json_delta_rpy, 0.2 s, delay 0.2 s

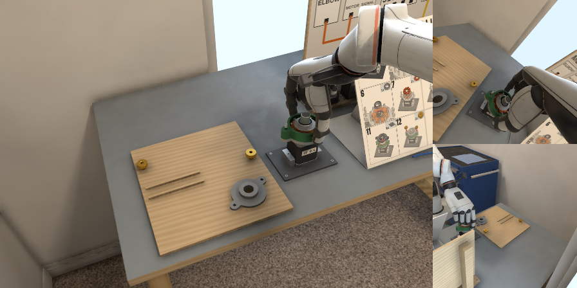R 557 -152 114, 0 0 -100, 98 -20 0, 53, tips 21 15 177, 21 117 178, 9 62 105, -14 57 92, -31 56 83. Camera 107 315 635, 65 -35 -67, -53 -85 -7

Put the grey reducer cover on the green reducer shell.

{"arm": {"position": {"x": -1.4, "y": 10.9, "z": 18.2}, "rotation": {"roll": 0.0, "pitch": 0.0, "yaw": 2.0}, "grip": 0.38, "thumb": {"thumb_x": -0.1, "thumb_y": 3.5, "thumb_z": 0.0}, "index": {"index_x": 0.0, "index_y": -3.3, "index_z": 0.0}}}
